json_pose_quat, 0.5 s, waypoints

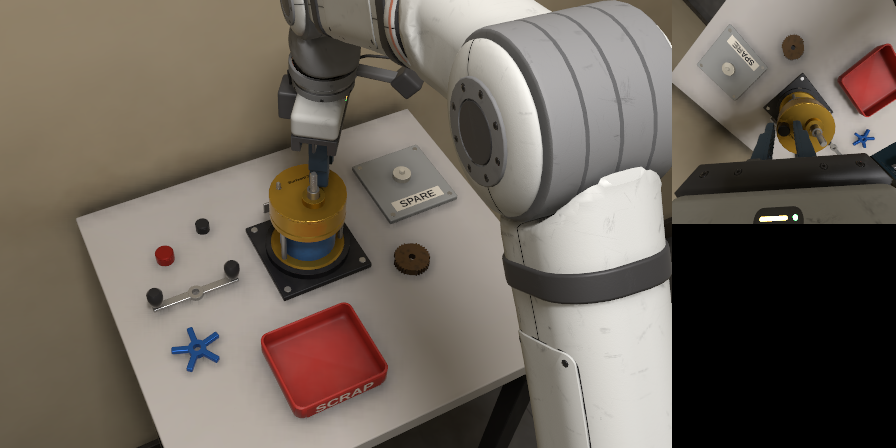R 649 -56 118, 0 0 -100, -82 58 0, 26. Camera 92 220 763, 56 -30 -77, -44 -90 3
{"arm": {"position": [0.649, -0.056, 0.118], "rotation": [0.000, 0.460, -0.888, 0.002], "gripper": 0.026}}

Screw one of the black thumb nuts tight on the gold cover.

{"arm": {"position": [0.648, -0.056, 0.118], "rotation": [0.001, 0.863, -0.505, 0.000]}}
